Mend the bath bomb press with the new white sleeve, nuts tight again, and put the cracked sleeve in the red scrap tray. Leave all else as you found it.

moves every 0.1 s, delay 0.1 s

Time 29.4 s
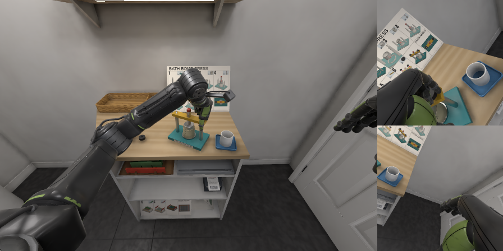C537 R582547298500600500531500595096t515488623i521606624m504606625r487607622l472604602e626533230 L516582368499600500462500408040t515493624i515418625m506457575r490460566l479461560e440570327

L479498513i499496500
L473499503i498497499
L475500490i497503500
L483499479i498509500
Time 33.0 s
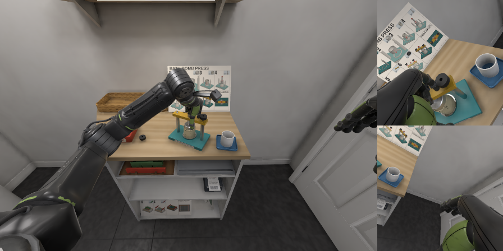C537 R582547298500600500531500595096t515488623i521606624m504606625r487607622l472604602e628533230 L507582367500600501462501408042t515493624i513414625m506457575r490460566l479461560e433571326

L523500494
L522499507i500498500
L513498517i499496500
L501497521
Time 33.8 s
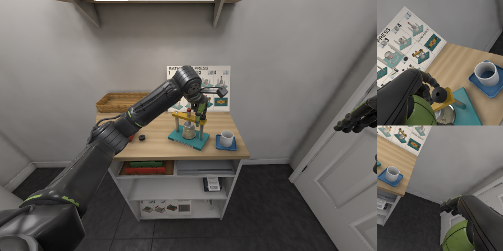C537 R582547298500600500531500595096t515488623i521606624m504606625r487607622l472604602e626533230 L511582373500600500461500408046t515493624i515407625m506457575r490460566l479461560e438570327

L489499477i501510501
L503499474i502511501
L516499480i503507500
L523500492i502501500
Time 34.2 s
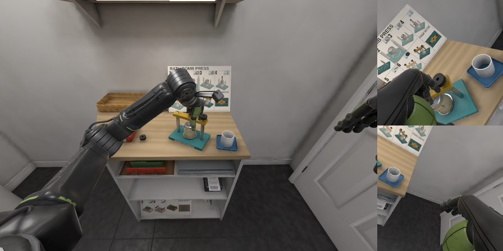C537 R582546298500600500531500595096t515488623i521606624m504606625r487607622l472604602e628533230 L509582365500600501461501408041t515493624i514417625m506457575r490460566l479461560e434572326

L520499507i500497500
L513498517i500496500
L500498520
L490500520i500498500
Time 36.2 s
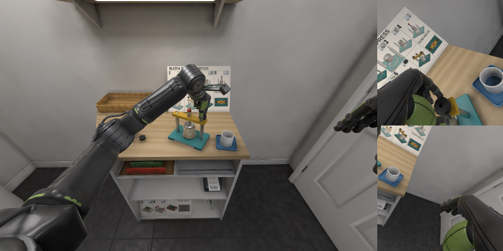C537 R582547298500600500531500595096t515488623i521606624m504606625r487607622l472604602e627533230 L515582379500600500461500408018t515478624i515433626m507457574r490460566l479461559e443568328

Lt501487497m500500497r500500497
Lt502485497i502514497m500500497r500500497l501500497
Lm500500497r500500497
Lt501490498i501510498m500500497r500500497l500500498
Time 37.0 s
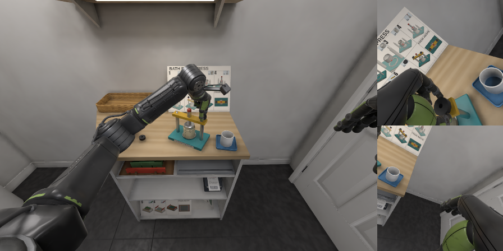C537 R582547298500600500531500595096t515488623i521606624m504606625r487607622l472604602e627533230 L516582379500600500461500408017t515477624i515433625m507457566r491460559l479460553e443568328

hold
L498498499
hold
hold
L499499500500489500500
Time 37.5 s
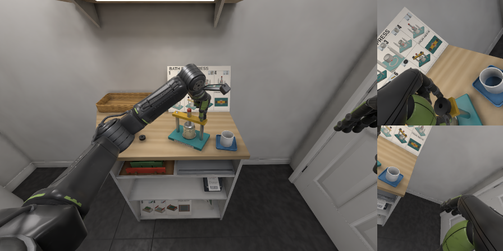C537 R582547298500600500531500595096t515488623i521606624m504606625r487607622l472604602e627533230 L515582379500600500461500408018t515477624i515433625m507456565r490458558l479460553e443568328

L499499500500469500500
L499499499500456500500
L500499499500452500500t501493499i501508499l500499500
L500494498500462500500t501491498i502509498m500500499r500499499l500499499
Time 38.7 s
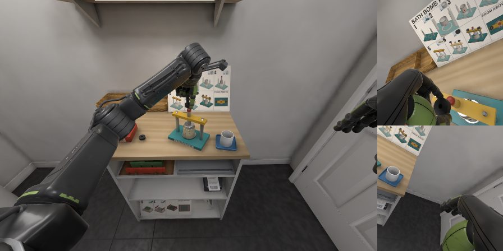C537 R582547298500600500531500595096t515488623i521606624m504606625r487607622l472604602e627533230 L497569383500600500529500404017t515477624i515433626m507456564r490457557l479459552e446556329

L447515514500502500500
L449517514500502500500
L452520511500503500500t500493499i501509498e461513488
L454526509500503500500t500494499i501507498e462512486
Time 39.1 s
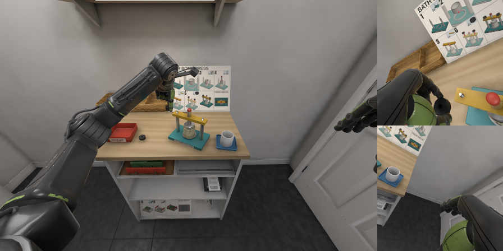C537 R582547298500600500531500595096t515488623i521606624m504606625r487607622l472604602e627533230 L475577389500600500526500403017t515477624i515433626m507456564r490457557l479459552e428562326

L457533509500502500500
L466540507m500500501
L478546504500501500500t500493499
L489549501501502500500t500491498i501508498m500499500
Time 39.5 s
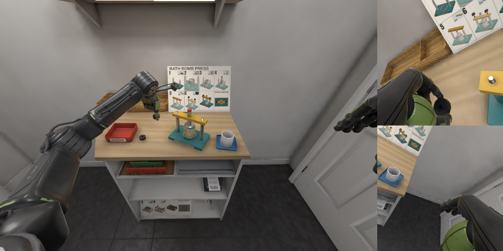C537 R582547298500600500531500595096t515488623i521606624m504606625r487607622l472604602e627533230 L459593393500600500523500403017t515477624i515434625m507456565r490457557l479459552e413569320

L497550499t500494499i501506499
L500544498t501494499
L501534498500500500500
L501522499
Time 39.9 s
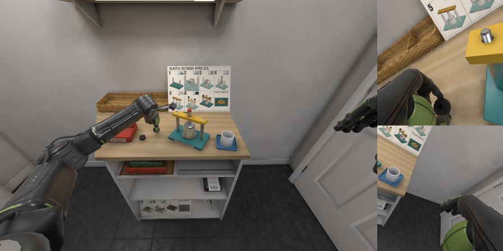C537 R582547298500600500531500595096t515488623i521606624m504606625r487607622l472604602e627533230 L457613393500600500521500402017t515477624i515433625m507455564r490457557l479459552e409578315

L501511500
L500503499
L500500499
hold
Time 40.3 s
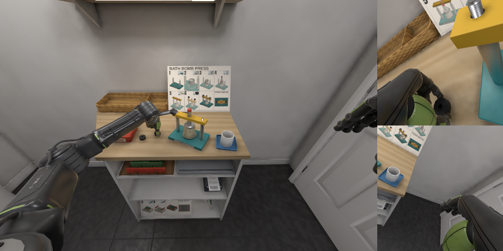C537 R582547298500600500531500595096t515488623i521606624m504606625r487607622l472604602e627533230 L458618393500600500521500402017t515477624i515433626m507455564r490457557l479459552e409580314

hold
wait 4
L501499499
hold
hold
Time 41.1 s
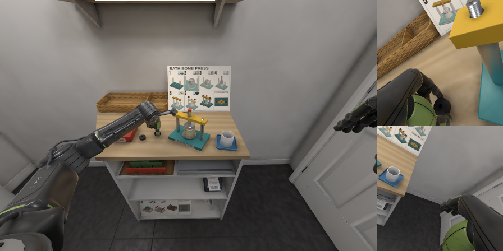C537 R582547298500600500531500595096t515488623i521606624m504606625r487607622l472604602e627533230 L458618393500600500521500402017t515477624i515433626m507455564r490457557l479459552e410581314

hold
Lt500497499i500504499
L500498500t501500500i500501500
Lt500502500i500498500
Lt500504500i500495500
Lt499510500i500487500m500500502r500500502l500500502
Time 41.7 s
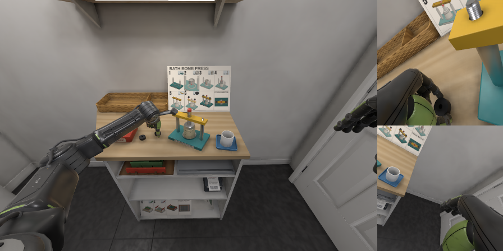C537 R582547298500600500531500595096t515488623i521606624m504606625r487607622l472604602e627533230 L458618393500600500521500402020t516479624i515432626m507455565r490457557l479459552e410581314

Li500488500m500501505r500502504l500501504
Lt500505500m499501507r500500504
Li500498500r500499503l500500503
Lm500500504r500500502l500500502
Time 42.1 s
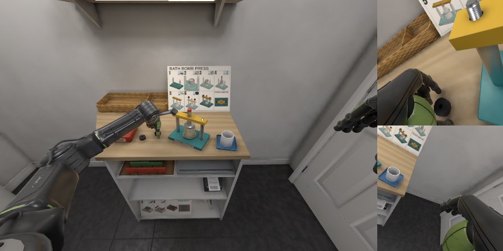C537 R582547298500600500531500595096t515488623i521606624m504606625r487607622l472604602e627533230 L458618393500600500521500402034t515487624i515419626m506456571r490458562l478460556e410581314

Lm500500503r500500502
Ll500500501
L500498499r500501502l500500501
L500493499r500501501
L500484500r500501501
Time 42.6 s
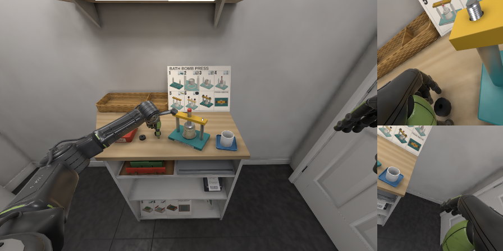C537 R582547298500600500531500595096t515488623i521606624m504606625r487607622l472604602e627533230 L458618393500600500522500402034t515487624i515420626m506456574r490459565l478460558e410580314

L500472500500503500500r500501501l501501501
L501461499500507500500
L504452497500508500500
L511449496500509500500
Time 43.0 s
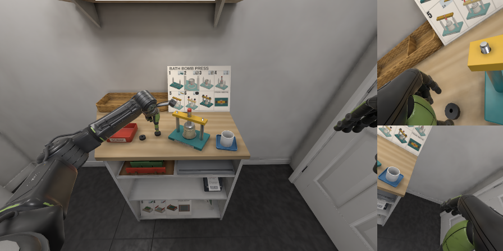C537 R582547298500600500531500595096t515488623i521606624m504606625r487607622l472604602e627533230 L458604394500600500515500401034t515487624i515420626m506456574r490460566l479461559e410577316

L519454496500511500500
L526463496500514500500
L532470495500516500500
L537473495500517500500
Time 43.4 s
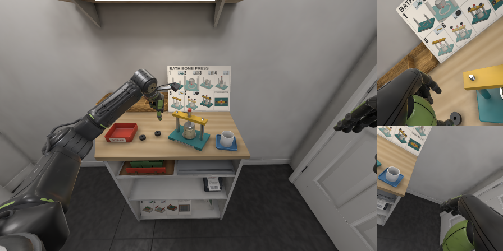C537 R582547298500600500531500595096t515488623i521606624m504606625r487607622l472604602e627533230 L467587392500600500497500400034t515487624i515420626m506456574r490460566l479461559e414570320

L541475494500518500500
L546475492500518500500e526486511
L547477491500517500500
L544479491501516500500
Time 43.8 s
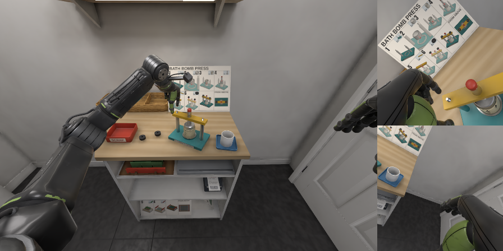C537 R582547298500600500531500595096t515488623i521606624m504606625r487607622l472604602e627534230 L486576389500600500471500404034t515487624i515420626m506456574r490460566l479461559e424565325

L536482492501513499500
L526486494500510499500
L515491497500506500500
L506496499
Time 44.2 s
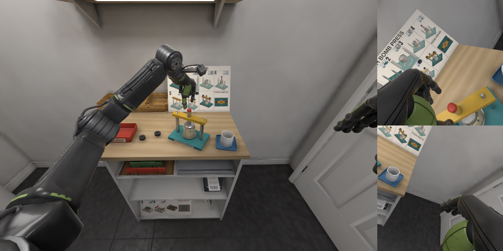C537 R582547298500600500531500595096t515488623i521606624m504606625r487607622l472604602e627533230 L500570387500600500454500411034t515487624i515420626m506456574r490460566l479461559e434560328

L500498499
hold
hold
hold
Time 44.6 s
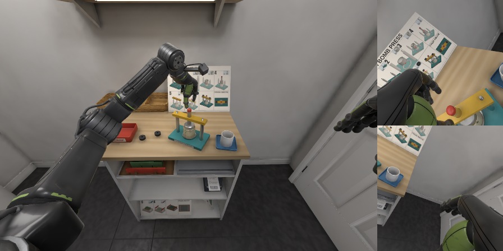C537 R582547298500600500531500595096t515488623i521606624m504606625r487607622l472604602e627533230 L501569387500600500454500411034t515487624i515420626m506456574r490460566l479461559e436559328

hold
hold
L498499499
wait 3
Li500499500m500500501
Lt500506501i502492501m500499512
Lt500515501i505484501m499486535
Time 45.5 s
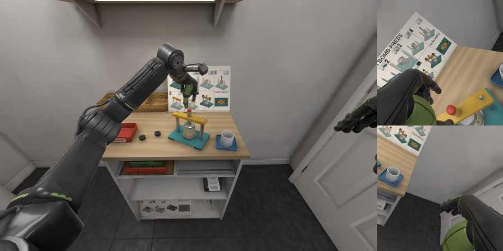C537 R582547298500600500531500595096t515488623i521606624m504606625r487607622l472604602e627533230 L501569387500600500454500411034t515487624i515419626m506456574r490460566l479461559e435560328

Lt500521500i506479499m499463546
Lt500518498i507484498m501443535
Lm501453514
Lm501473501
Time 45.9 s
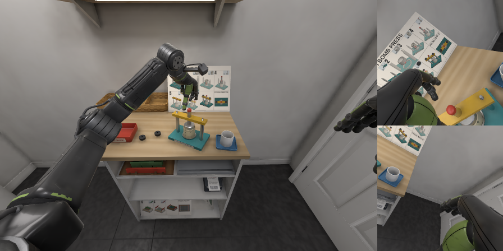C537 R582547298500600500531500595096t515488623i521606624m504606625r487607622l472604602e627533230 L501569387500600500454500411084t515508624i521397625m505420624r490460566l479461559e435560328

hold
hold
hold
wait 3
L499509499t500486501i500509500m500510500
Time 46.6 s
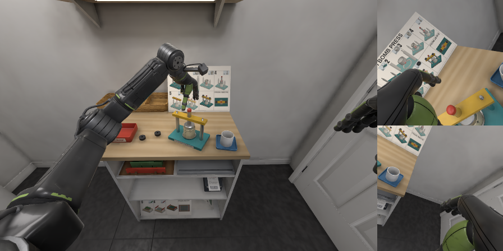C537 R582547298500600500531500595096t515488623i521606624m504606625r487607622l472604602e627533230 L501569387500600500454500411096t515512623i524396625m506394625r490460566l479461559e435560328

L498519499t500484501i500511500m500513500
L497530500t500486500i500511499m500513500
L498536500t500488500i500511500m500512500
L499532499t500492500i500512500m500512500
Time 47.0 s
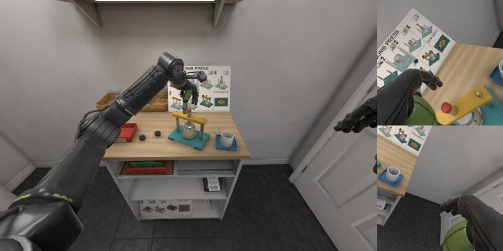C537 R582547298500600500531500595096t515488623i521606624m504606625r487607622l472604602e627533230 L500577387500600501454500411075t515497624i524408625m506406625r490460566l479461559e433564327

L499522499t500493500i500506500m500506500
L499511499i500504500m500505500
Lt500497500i500501500m500501500
Lt500493500i500504500m500503500r500500498l500500499
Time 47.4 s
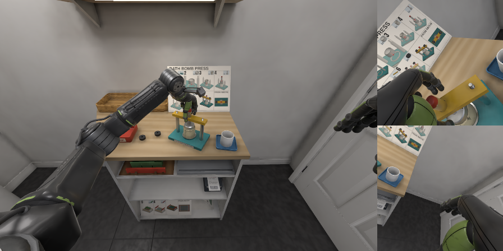C537 R582547298500600500531500595096t515488623i521606624m504606625r487607622l472604602e627534230 L500588387500600500454500411055t515488624i524418625m506417625r490460566l479461559e431570326

Lt500498500i500501500m500501500r500500501l501500500
Lt500496500i500505500m500505500r500500501l500500501
L499498499t500490500i500512500m500512500l500500501
L499497498i500512500m500512500
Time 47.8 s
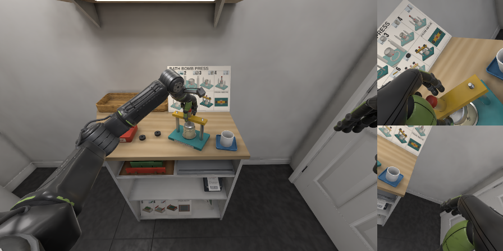C537 R582547298500600500531500595096t515488623i521606624m504606625r487607622l472604602e627533230 L500588387500600500454500411048t515483624i524421625m506420625r490460566l479461559e431570326

Lt500490500i500512500m500512500
Lt500504500i500505500m500512500
Lt501494499i499503499m500501499r500500499l500500499
Lt501484496i499505498m500502497r500500497l501500497
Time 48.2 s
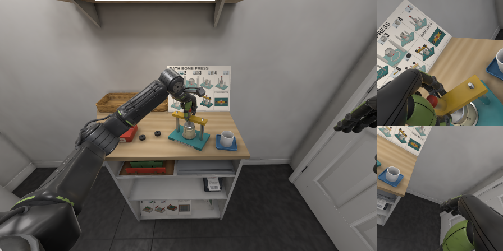C537 R582547298500600500531500595096t515488623i521606624m504606625r487607622l472604602e627533230 L500587387500600501454500411031t515479625i524433626m506433626r490460566l479461560e431570326

Lt502476493i499507497m500504496
Lt502480494m500507497r500500497l501500497
Lt502480495i499512497m500510497r500500497l501500497
Lr500500497
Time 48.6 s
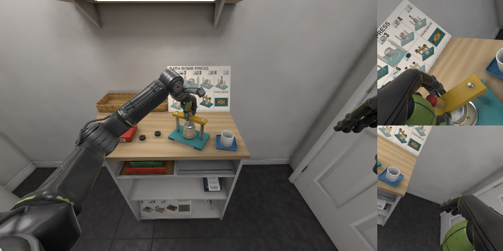C537 R582547298500600500531500595096t515488623i521606624m504606625r487607622l472604602e627533230 L500588387500600500454500411029t515475624i524431625m506431625r490460563l479461557e431570326

Lr500500497l500500498
Lm499509497r500500497l500500498
L500498498
Lr500499498l500499498
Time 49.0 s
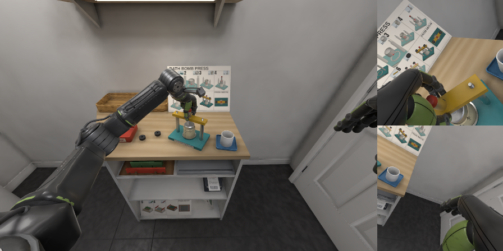C537 R582547298500600500531500595096t515488623i521606624m504606625r487607622l472604602e627533230 L500587387500600500454500411029t515476624i524432625m507432625r491460559l479461554e431570326

hold
hold
L500487499r499499499l500499499
L500474498e503485503
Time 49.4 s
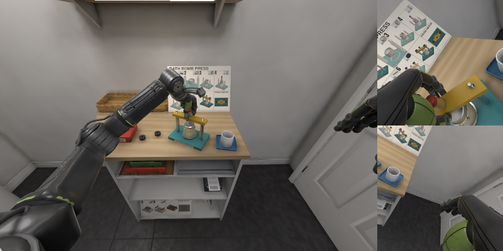C537 R582547298500600500531500595096t515488623i521606624m504606625r487607622l472604602e627533230 L500587386499600500454500411029t515476624i524432625m506432625r491459557l479460552e431570326

L500459498e507475505
L497452498500499500500r500499499l500499500
L482468493500495500500
L465493487500491500500
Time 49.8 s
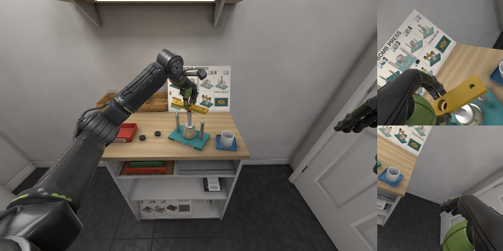C537 R582547298500600500531500595096t515488623i521606624m504606625r487607622l472604602e627533230 L499571386500600501455501411029t515476624i524432625m506432625r490458556l478459551e433562327

L453512484500489500500
L450520483500489499500
L450524482499488499500
L452525482499488500500
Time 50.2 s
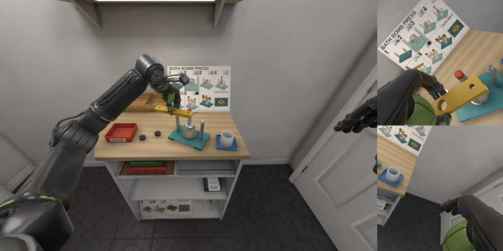C537 R582547298500600500531500595096t515488623i521606624m504606625r487607622l472604602e627534230 L480577379500600501470501405029t515476624i524432625m506432625r490458556l478458551e418566322

L454528483499487501500
L457533486499486501500
L464539489500489500500e466507472
L472545492500492500500
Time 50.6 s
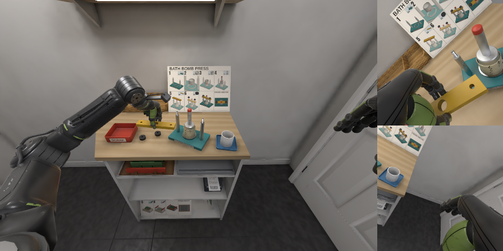C537 R582547298500600500531500595096t515488623i521606624m504606625r487607622l472604602e627534230 L461590373500600500489500401029t515476624i524432625m506432625r490458556l478458551e401572311

L484550494499493500500
L495551496499494500500
L501542498500496500500
L502530499
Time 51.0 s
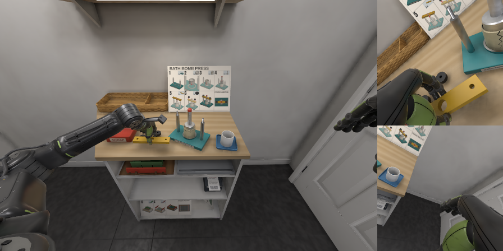C537 R582547298500600500531500595096t515488623i521606624m504606625r487607622l472604602e627533230 L455612371500600499499499400029t515476624i524432625m506432625r490458556l478458551e393576303

L501516499
L500506499
hold
hold
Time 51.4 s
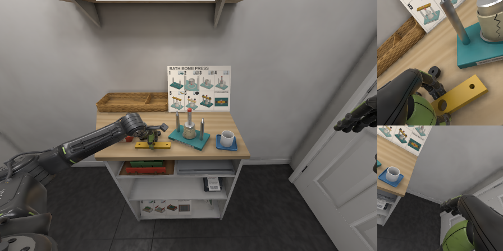C537 R582547298500600500531500595096t515488623i521606624m504606625r487607622l472604602e627533231 L456619371500600500499500400029t515476624i524432625m506432625r490458556l478458551e393579302

hold
L500500499t502484496i498508498m500506498r500499500
Lt501495499i499503499m500502499r500499500
Lt500501500i500499500m500499500r500501500
Lt500503500i501497500m500497500r500501500
Lt500505500i501495500m500495500
Lt500511500i500488500m500489500r500501502l501502502
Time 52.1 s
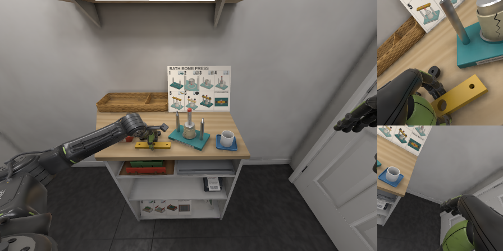C537 R582547298500600500531500595096t515488623i521606624m504606625r487607622l472604602e627533231 L456619371500600500499500400034t515479624i524430625m506429625r490458556l478458551e393579302

Lm500491500r500501506l501503503
Li499493500l500502506
Lt500501500i499498500
Lt500499500i500501500r500500502l500500503
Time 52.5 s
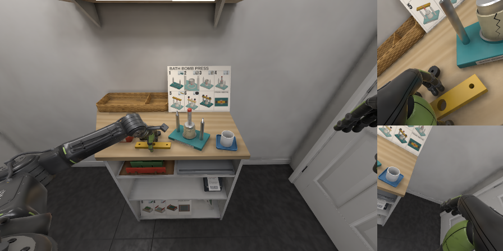C537 R582547298500600500531500595096t515488623i521606624m504606625r487607622l472604602e627533231 L456619371500600500499500400054t515488624i524419625m506420625r490459562l478461556e393579302

L500498499i500501500r500500502l501500502
L500497498t500499500r500500502
L500495498r500500502l500500502
L500487498l500500501
L501478499r500501501
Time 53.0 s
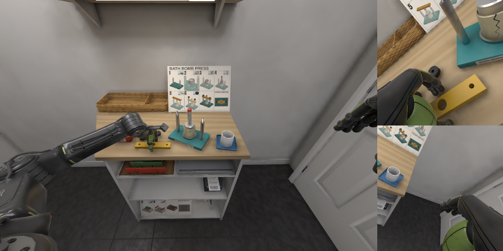C537 R582547298500600500531500595096t515488623i521606624m504606625r487607622l472604602e627533231 L456618371500600500499500400052t515487624i524420625m506419625r490459565l479461559e393579302

L508469502500501500500
L517463505500503500500
L527461509500506500500
L534461512500507500500e530491527
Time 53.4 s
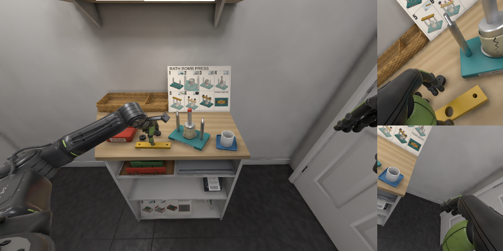C537 R582547298500600500531500595096t515488623i521606624m504606625r487607622l472604602e627533231 L459606372500600500497500400052t515487624i524420625m506419625r490460566l479461559e396577306

L537462512500507501500
L536463511501507500500
L535464510501507500500
L534463511500507500500
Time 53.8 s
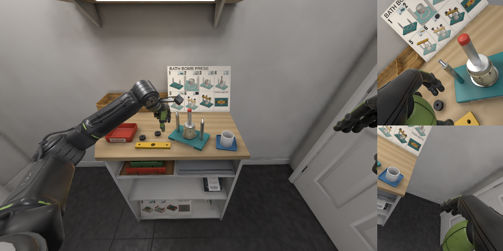C537 R582547298500600500531500595096t515488623i521606624m504606625r487607622l472604602e627534230 L474591377500600500487500401052t515487624i524420625m506419625r490460566l479461559e410573317

L535464511500507500500
L536465510501507500500
L534468510501507500500
L530473509501507500500
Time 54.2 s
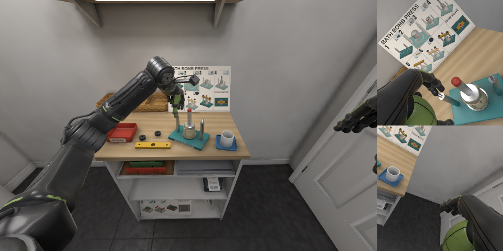C537 R582547298500600500531500595096t515488623i521606624m504606625r487607622l472604602e627534230 L489575383500600500476500403052t515487624i524420625m506419625r490460566l479461559e426565325

L521487507500505499500
L513500504
L505504502501501500500
L501501500
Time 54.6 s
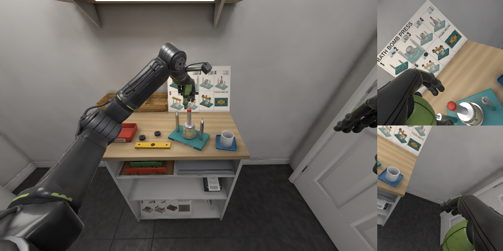C537 R582547298500600500531500595096t515488623i521606624m504606625r487607622l472604602e627534230 L499569386500600499469499405052t515487624i524420625m506419625r490460566l479461559e436560328

hold
hold
L499509499t500495500i500505500m500505500
L499520500
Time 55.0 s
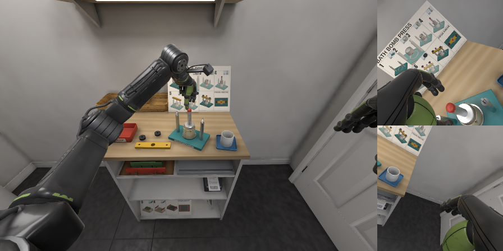C537 R582547298500600500531500595096t515488623i521606624m504606625r487607622l472604602e627534230 L500570386499600500469500405052t515487624i524420625m506419625r490460566l479461559e437560328

L499532501t500495500i500505500
L498537501t500496500i500504500m500504500e490518496
L498533500t500499500i500501500m500501500
L498522499500500499500t501492499i500504500m500504500r500499499l500500499
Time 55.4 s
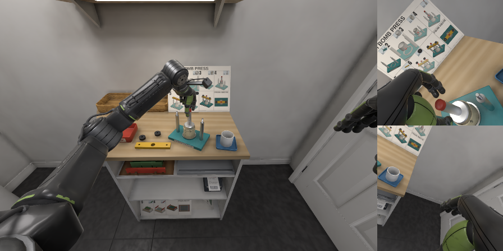C537 R582547298500600500531500595096t515488623i521606624m504606625r487607622l472604602e627534230 L500583387499600500469500405041t515481624i524426625m506425625r490460566l479461559e434567327

L499511498t500497500i500502500m500501500r500499500l501500500
Lt501490498i500506499m500505499r500500498l500499498
L500499499t500502500i500499500m500500501r500500501l500500501
Ll500500501
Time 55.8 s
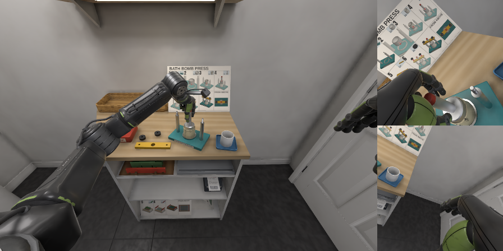C537 R582547298500600500531500595096t515488623i521606624m504606625r487607622l472604602e627534230 L500589386500600500469500405031t516475624i524430625m506428625r490459565l479461559e432570326

Lt499505501
Lm500499500
Lt500496500i500505500m500506499
L500500499t500495500
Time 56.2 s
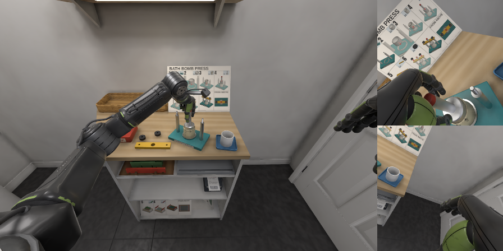C537 R582547298500600500531500595096t515488623i521606624m504606625r487607622l472604602e627534230 L500589387500600500469500405036t515478624i524428625m506428626r490459566l479461560e432570326

Lt500495500i500505500
Lt500496500i500505500m500505500
Lt500496500i500505500
L500499499t500496500i500505500m500504500
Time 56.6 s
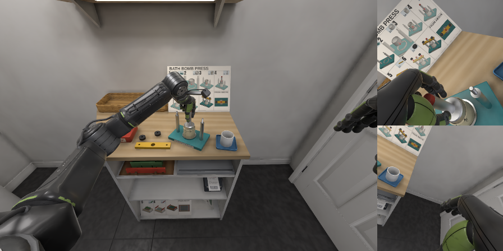C537 R582547298500600500531500595096t515488623i521606624m504606625r487607622l472604602e627534230 L500589387500600500469500405022t515472624i524435625m506435625r490459566l479461560e432570326

Lt500496500i500505500m500505500
Lt500496500i500505500
Lt500501500i500505500m500505500
Li500506500m500499500
